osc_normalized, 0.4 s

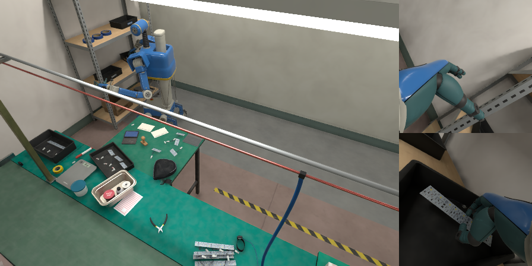R 545 -597 645, 12 6 -99, 90 41 14, 13, tips 17 28 106, 17 66 107, 6 45 63. L 443 390 830, 58 -81 9, -81 -58 5, 96, tips 15 12 123, 21 -106 124, 4 -106 125. Base. Camera -955 2323 2045, 14 -73 -67, -98 -18 0

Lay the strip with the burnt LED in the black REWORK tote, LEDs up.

[0.002, 0.005, -0.248, -0.002, 0.010, 0.002, 1.00, 0.000, 0.000, 0.000, 0.000, 0.000, 0.000, 0.000, 0.000, 0.000, -0.003, 0.000, 0.002, 0.000, 0.000, 0.000, -1.00, 0.000, 0.000, 0.000, 0.000, 0.000, 0.000, 0.000, 0.000, 0.000, 0.000, 0.000, 0.000]
